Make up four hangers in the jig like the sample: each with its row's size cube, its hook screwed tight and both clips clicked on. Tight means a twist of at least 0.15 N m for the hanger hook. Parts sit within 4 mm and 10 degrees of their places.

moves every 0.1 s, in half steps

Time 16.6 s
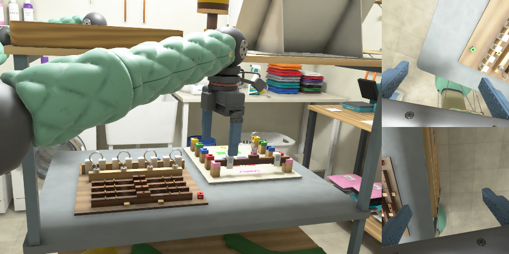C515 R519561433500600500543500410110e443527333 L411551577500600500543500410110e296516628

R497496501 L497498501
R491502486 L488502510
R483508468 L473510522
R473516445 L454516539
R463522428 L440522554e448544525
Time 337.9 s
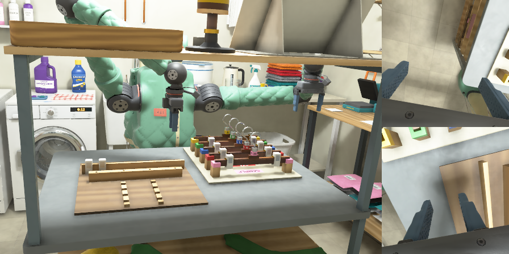C515 R485592571500600500525500403041e380476603 L635577626500600500403500474110e661574737

R415518443e394590435
R415518443e402586450
R416518446e404592458
R414520445e404600463
R415518443500498500500e412596474
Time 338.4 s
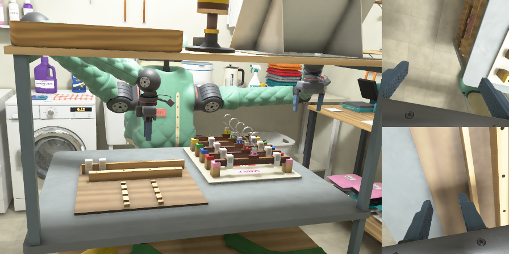C515 R462598555500600500525500403041e349501591 L635577626500600500404500474110e661574737

R414518441e414602479
R413520442e418606484
R415520443e431592493
R416518444e439584499
R417520447e446578503
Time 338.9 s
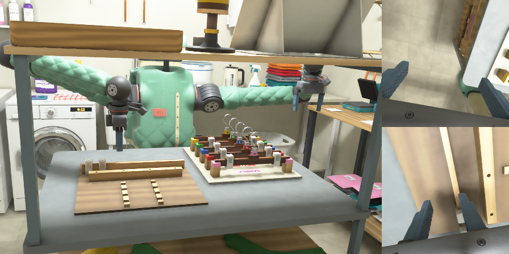C515 R438604539500600501526501403041e326528590 L635577626500600500404500474110e661575737

R424524451
R443532463e474544502
R465540477e482552491
R482538491e494544486
R494528499
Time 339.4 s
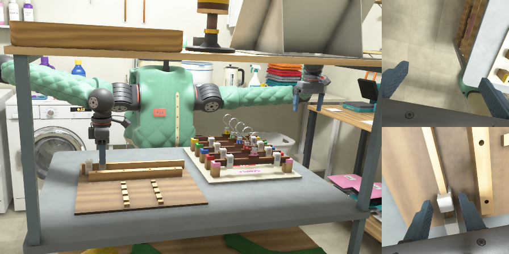C515 R427614531500600501526501403041e317543591 L635577625500600500404500474110e661575737

R499514502
hold
hold
hold
R497498501498500499460
hold
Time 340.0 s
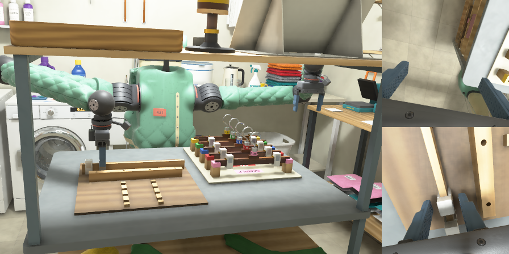C515 R428615531500600500526500403041e317544591 L635577626500600500403500474110e661575737

R497498501500500500500
hold
hold
hold
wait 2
R498474504
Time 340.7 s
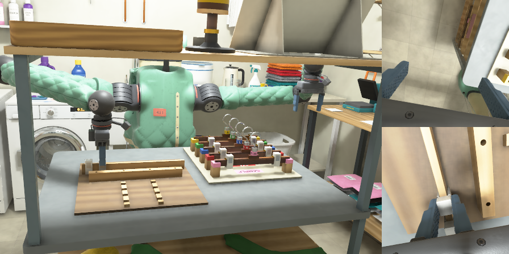C515 R428615531500600500526500403020e317544591 L635577626500600500403500474110e661575737

R498452504
R503440506
R516436513
R543446530e534462484
R570462547e550454474
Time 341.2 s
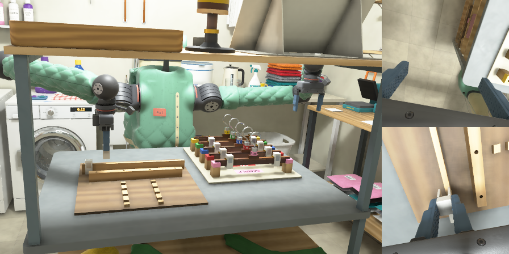C515 R433601535500600500526500403020e320537591 L635577626500600500404500474110e661575737

R584470554e558456468
R590474557e564458464
R587474558e568458466
R590474561e572456466
R589474559e577456466
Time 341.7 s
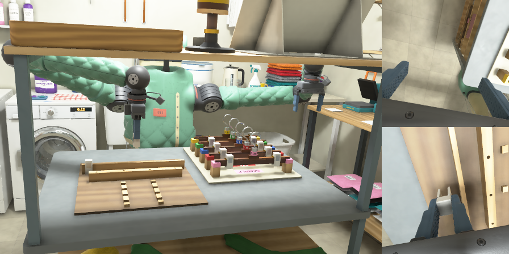C515 R457594550499600500526500403020e336525583 L635577625500600500403500474110e661575737

R585476557e580458470
R589474559e585458473
R587474558e587460474
R589474559e590460475
R587476558e593462479
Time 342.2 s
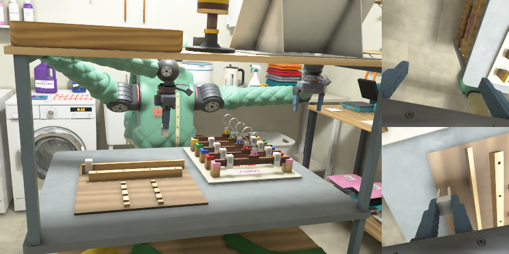C515 R482588565499600500526500403020e358512577 L635577626500600500403500474110e661574737

R587474558e594464485
R587474558e596466485
R589474559e599468489
R587474558e601470493
R587474558e603460507
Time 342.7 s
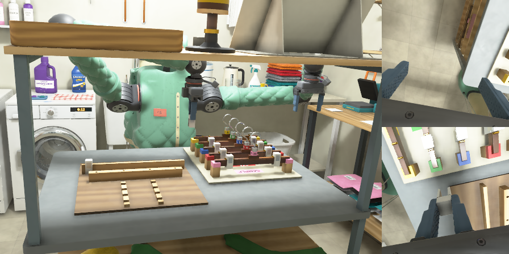C515 R508581581499600500526500403020e384501575 L635577626500600500403500474110e661574737

R585474557e605440529
R587474558e609432542
R586474559e609438547
R587474558e606448547
R585476557e604460547
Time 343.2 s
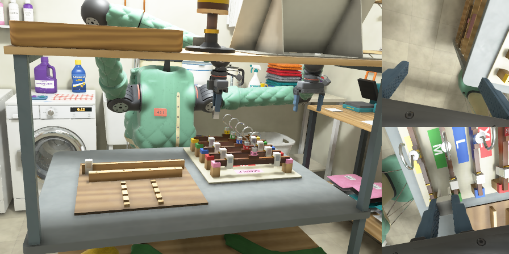C515 R532575597499600500526500403020e411483588 L635577626500600500404500474110e661574737

R589482559501498498500e608466548
R589488559e610472549
R589502559e612480549
R587520558e613490547
R575546551e611500543
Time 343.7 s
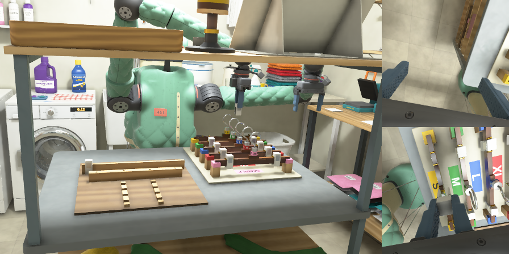C515 R558575612499600500527500404020e439475603 L635577626500600500403500474110e661574737

R560568541e604508535
R536576526e584514522
R517576516e569518512
R503560506e548518503
R499540502e537518499
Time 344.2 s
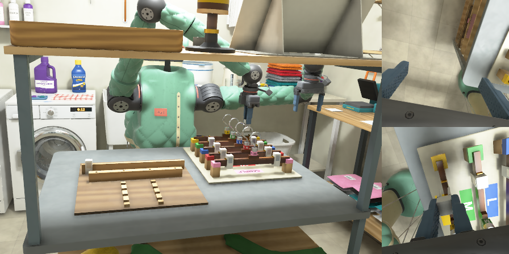C515 R568594619500600500527500404020e457476610 L635577625500600500403500474110e661573736

R499520502
hold
hold
hold
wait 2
R497510501
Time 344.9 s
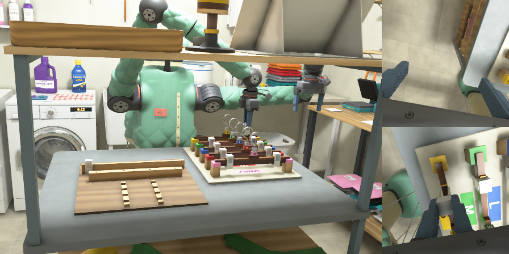C515 R568597619500600500527500404020e458477610 L635577626500600500404500474110e661574736

R497524501
R497530501e530514503
R497532501
R498532504
R496532503
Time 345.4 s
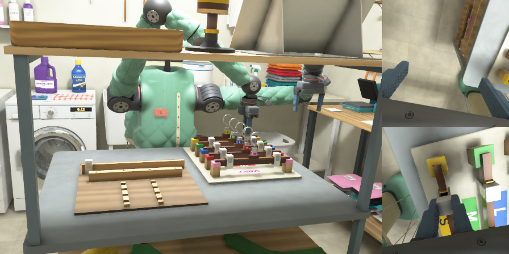C515 R568606619500600500527500404020e463479611 L635577626500600500404500474110e661574736

R497530501
R497524501e529514502
R497526501e529514502
R497524501e522516496
R497512501e515514492
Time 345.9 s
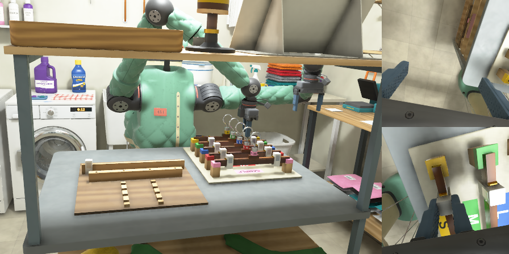C515 R568608619500600500527500404020e465479612 L635577626500600500403500474110e661574736

R497500501e507510495
R497496501e509508496
Re511506497
hold
hold
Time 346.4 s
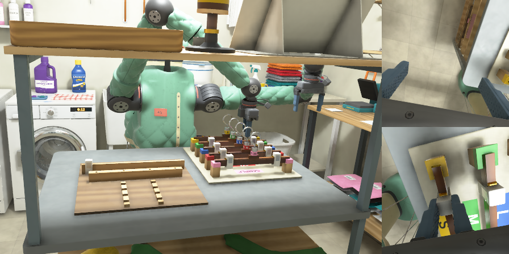C515 R568608619500600500527500404020e464479612 L635577626500600500404500474110e661574736

R496496503500502500522
hold
R499496502
hold
hold
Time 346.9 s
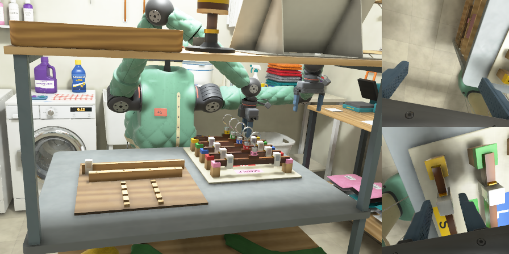C515 R568607619500600500526500403042e464478612 L635577626500600500403500474110e661573736

R497496501
R497492501
R496474503
R490458502
R461458493e473474524
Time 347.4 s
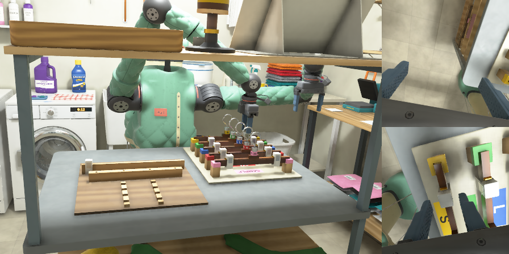C515 R566602618500600500526500403042e462477612 L635577626500600500403500474110e661573736

R425470483e452466522
R404484481
R396494474
R395500471
R397502468
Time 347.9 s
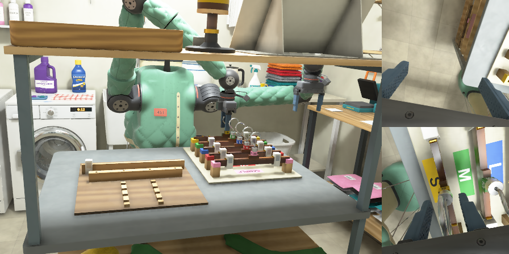C515 R540600611500600500526500403042e441468615 L635577625500600500403500474110e661573736

R398500466
R398498462e424500477
R400498458e420504476
R403500453e424506477
R404500447e419512473
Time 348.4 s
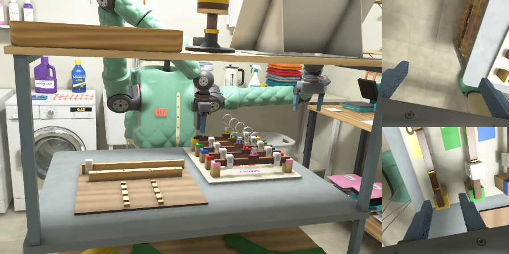C515 R513600599500600500526500403042e416466611 L635577626500600500403500474110e661574737

R406498443e413524463
R409500440e414526466
R411500437e420524476
R413500438e425522483
R413498438e422528481
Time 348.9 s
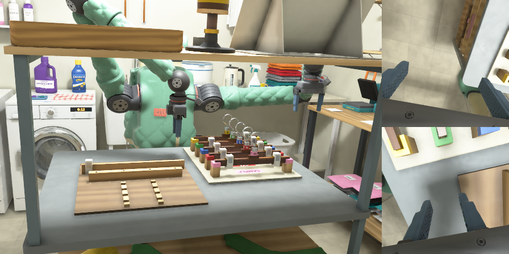C515 R488601582500600501526501403042e389472605 L635577626500600500403500474110e661574737

R415498439e401556461
R412500435e375590438
R410502434e368610437
R412500435e381604455
R415498439e391604467
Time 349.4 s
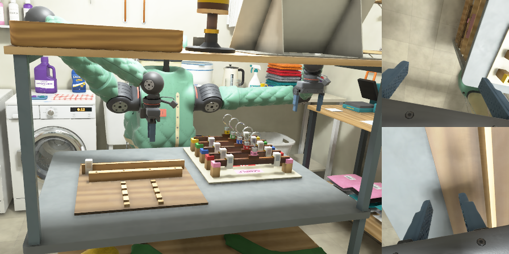C515 R464601564500600501526501403042e354496594 L635577625500600500403500474110e661574737

R414498441e397610472
R415500439e406608481
R410502434e413604492
R413502438e426596499
R411500437e437578507
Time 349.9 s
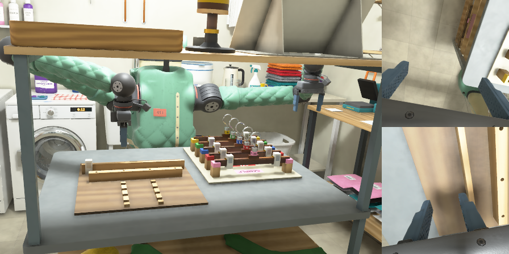C515 R440602546500600501526501403042e326525592 L635577626500600500404500474110e661575737

R413500438e447568510
R415502439e454568510
R415512439e462556512
R424522443e475538509
R448538461e484536500
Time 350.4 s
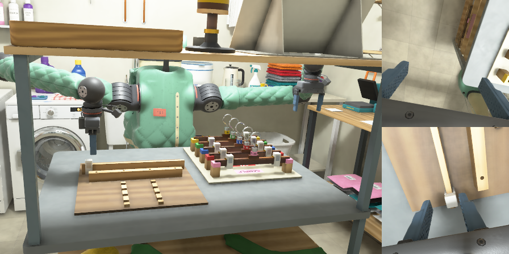C515 R418606530500600501526501403042e312541597 L635577626500600500403500474110e661575737

R471550482e490548490
R488546493
R496534498
R501516503
hold
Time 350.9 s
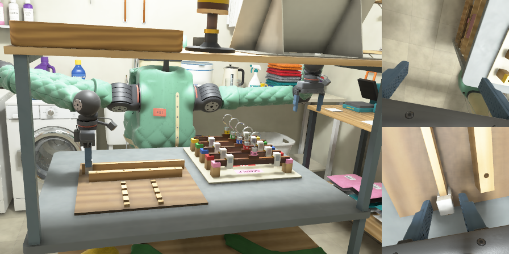C515 R416615528500600500526500403042e310549596 L635577625500600500403500474110e661575737

hold
hold
R497498501498498499460
R498498499498498499460
R497498501500500500460
R499498502500500500462
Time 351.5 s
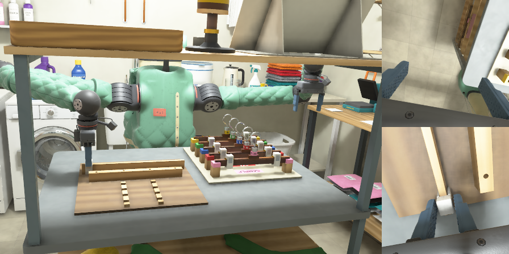C515 R416615528500600500527500404020e310549596 L635577626500600500403500474110e661575737

hold
hold
hold
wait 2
R496476503
R498452504
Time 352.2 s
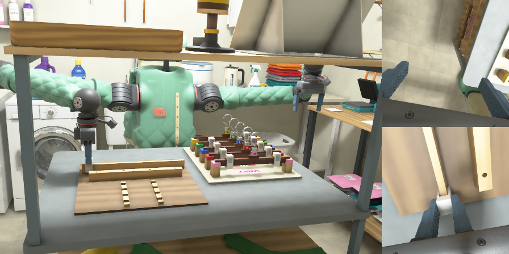C515 R416612528500600500527500404020e310549597 L635577625500600500403500474110e661575737

R505438507
R516440513
R541456533e527468483
R569474553e539462473
R582484562e546460468
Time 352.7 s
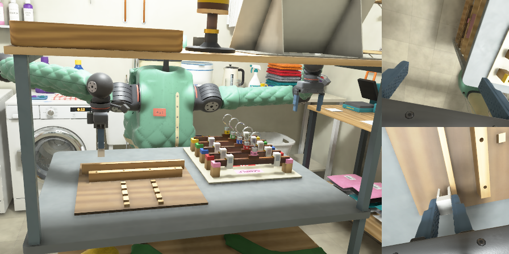C515 R428601537500600499527499404020e314542595 L635577626500600500404500474110e661575737

R587488567
R584492567
R584492567e559464461
R585490566e565458462
R587490567e573456462
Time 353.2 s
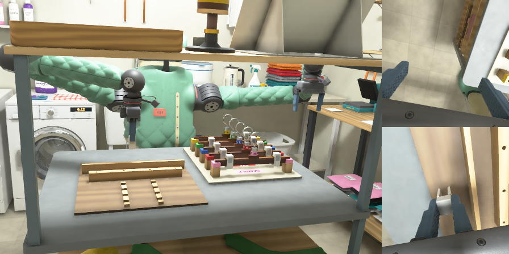C515 R452598555499600499527499404020e329531586 L635577626500600500403500474110e661574737

R583492565e574460463
R583490565e581460464
R584490567e587460465
R585490566e590462467
R583490565e593462470
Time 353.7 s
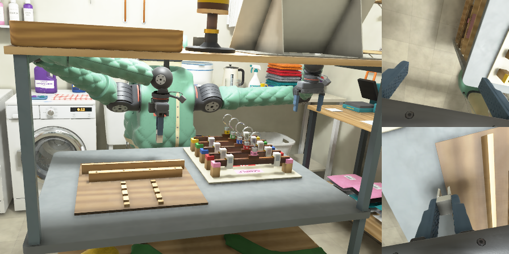C515 R476596572499600499527500404020e350519578 L635577626500600500403500474110e661574737

R584490567e599464471
R585490566e607446487
R583490565e618404520
R583488565e628380548
R584488567e634386560
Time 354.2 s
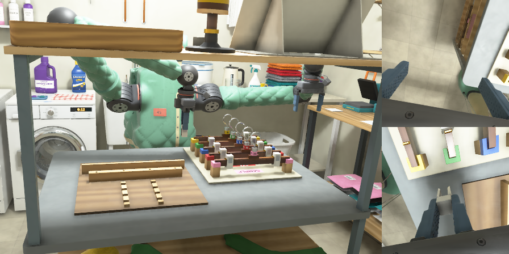C515 R501594590499600500527500404020e380496581 L635577626500600500404500474110e661574737

R584490567e633406562
R581490561e622428556
R573496555e612446549
R559502547e596462540
R536512530e569480523
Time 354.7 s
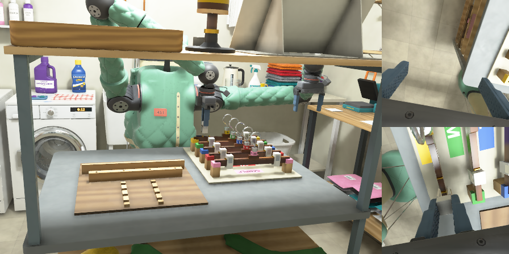C515 R520594604499600499527500404020e410476597 L635577626500600500403500474110e661574736

R515518515e546496507
R502512505e528504499
Re516504495
R497498501
hold
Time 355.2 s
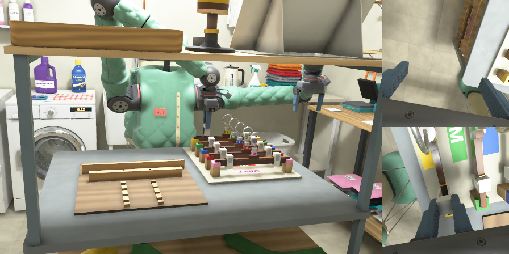C515 R522597606500600500527500404020e415474599 L635577626500600500403500474110e661574737

R499500502
R498510504e520504497
R496524503500502500500e529502502
R495530502e534502500
R497532501e535504498
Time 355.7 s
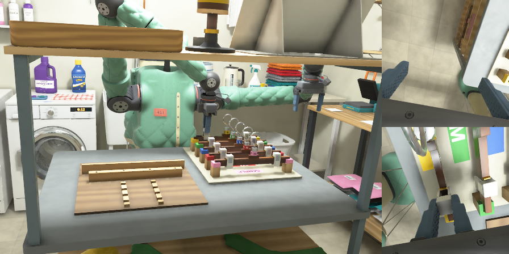C515 R522603606500600500526500403020e418474600 L635577626500600500404500474110e661574737

R497534501e538504497
R497534501e538506497
R497528501e533506497
R496526503e531508496
R496526503e530510491
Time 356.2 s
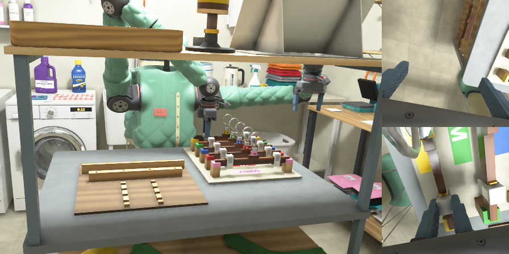C515 R522608606500600499526499403020e424473602 L635577626500600500403500474110e661574737

R496524503e525510491
R496512503e523498508
R496500503e523488526
R496498503e519490519
Re513498505
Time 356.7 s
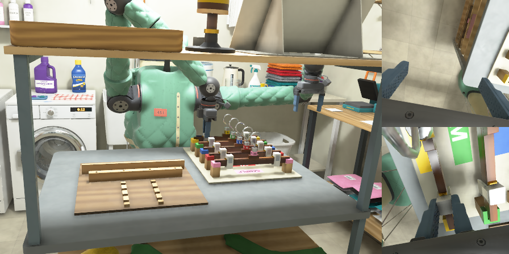C515 R522608606500600500526500403020e425470606 L635577626500600500404500474110e661574737

hold
hold
R496496503500500500536
hold
hold
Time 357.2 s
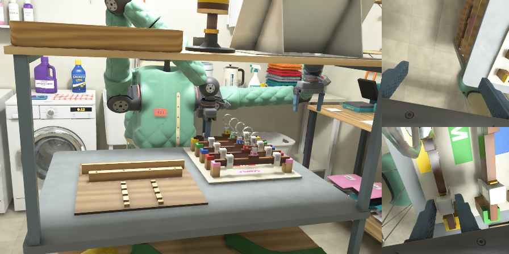C515 R522607606500600500526500403041e425470607 L635577626500600500403500474110e661574737

hold
hold
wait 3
R497494501
R497476501
R497452501
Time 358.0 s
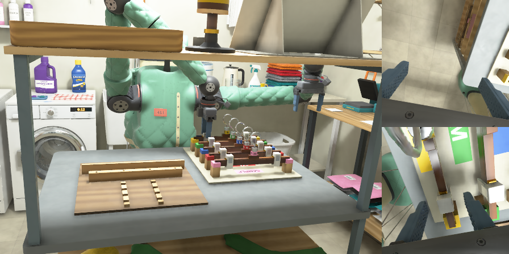C515 R522605606500600500526500403056e424469607 L635577626500600500403500474110e661574737

R497428501
R499410502
R498400499
R498394499
R499392493
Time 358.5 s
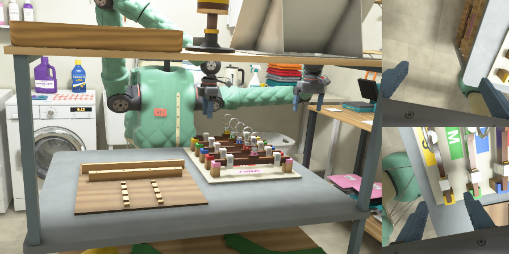C515 R522582606500600500526500403056e410465613 L635577626500600500403500474110e661574737

R500396487
R501412478
R502430471
R501462473
R500486482
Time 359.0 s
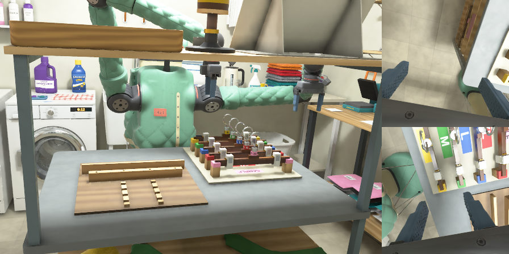C515 R523561600500600500526500403056e403464615 L635577626500600500403500474110e661574737

R499498493
R498498499
hold
hold
hold
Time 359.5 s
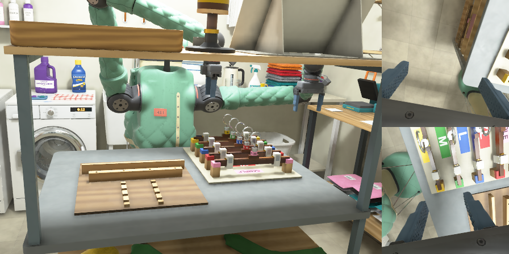C515 R523561599500600500526500403056e403464615 L635577626500600500403500474110e661574737

hold
hold
hold
hold
hold
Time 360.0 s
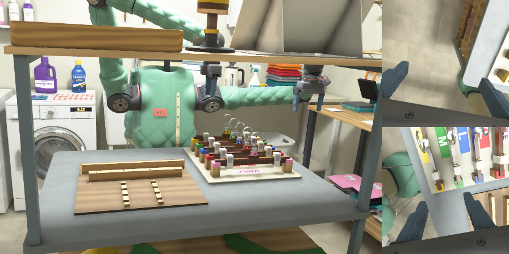C515 R523561598500600500526500403056e403464615 L635577626500600500403500474110e661574737

hold
hold
hold
hold
hold
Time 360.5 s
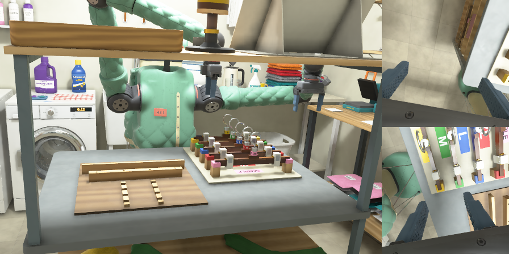C515 R523561598500600500526500403056e403464615 L635577626500600500403500474110e661574737

done
